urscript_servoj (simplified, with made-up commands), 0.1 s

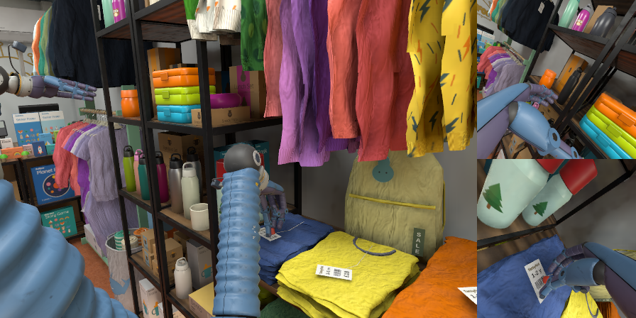R joints 22 21 12 116 -2 -103 12, 646 -536 63, -5 -15 -99, 86 -50 3, 32, tips 15 18 144, 24 64 142, 6 65 142, -9 31 70. L joints 50 3 -12 116 26 -80 79, 775 1 447, 35 -89 -29, -94 -35 -4, 116, tips 15 27 139, 23 -111 142, 6 -111 142, -11 -111 137. Torso joints 320. Camera -141 -516 444, 97 8 -23, 7 -100 -5
right: servoj([0.3829, 0.3603, 0.2157, 2.0299, -0.0404, -1.7969, 0.2127])
right: rq_move(186)
right: set_thumb([0.015, 0.018, 0.144])
right: set_index([0.024, 0.064, 0.142])
right: set_middle([0.006, 0.065, 0.142])
right: set_ring([-0.009, 0.031, 0.070])
left: servoj([0.8683, 0.0516, -0.2176, 2.0230, 0.4534, -1.3967, 1.3832])
left: rq_move(0)
left: set_thumb([0.015, 0.027, 0.139])
left: set_index([0.023, -0.111, 0.142])
left: set_middle([0.006, -0.111, 0.142])
left: set_ring([-0.011, -0.111, 0.137])
set_torso([0.320])

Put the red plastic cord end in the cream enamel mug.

right: rq_move(187)
right: set_thumb([0.015, 0.019, 0.144])
right: set_index([0.024, 0.063, 0.142])
right: set_middle([0.006, 0.063, 0.142])
